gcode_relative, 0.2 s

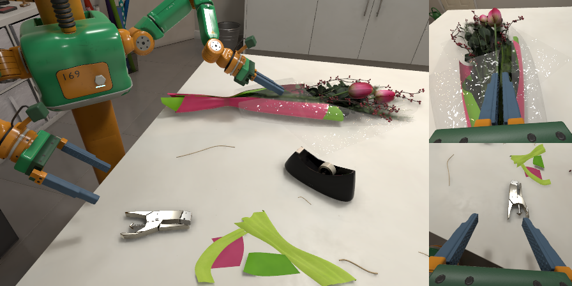R 489 -45 82, 34 68 -65, 90 -42 3, 79. L 350 507 74, 50 71 -50, 82 -57 1, 6. Camera 972 -24 505, -70 35 -62, 46 89 -2

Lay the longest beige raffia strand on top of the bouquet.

T2 G91 G1 X2.5 Y-11.3 Z18.5 A-2.4 B1.1 C1.5 S12.6
